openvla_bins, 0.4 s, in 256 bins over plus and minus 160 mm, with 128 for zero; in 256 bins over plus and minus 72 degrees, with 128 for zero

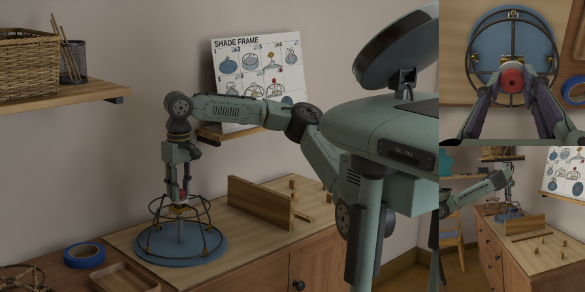R -111 126 1585, 0 96 29, -74 19 -65, 33. Camera 761, 1 -96 -29

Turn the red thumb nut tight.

128 128 128 128 154 136 0
